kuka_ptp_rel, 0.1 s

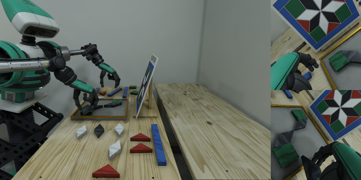R joints -15 95 30 140 76 -55 31, 429 -211 874, -1 -1 -100, 89 46 -1, 33, tips 15 23 124, 23 71 126, 6 71 125, -10 43 56, -22 42 51. L joints 110 43 -89 124 61 -85 80, 492 62 903, -2 0 -100, -100 3 2, 64, tips 15 -7 125, 24 -86 125, 6 -86 125, -10 -40 65, -22 -39 60. Torso joints 155. Base. Camera 653 -926 1155, -1 96 -27, 100 1 0

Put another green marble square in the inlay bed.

R: PTP_REL {A1 -2.32, A2 7.12, A3 2.52, A4 -0.90, A5 0.56, A6 3.89, A7 3.97}
R: GRIP(18.6)
L: PTP_REL {A1 0.06, A2 3.93, A3 -0.07, A4 -0.55, A5 0.70, A6 2.38, A7 -4.17}
L: GRIP(64.4)
SET_torso({t1 -1.2})
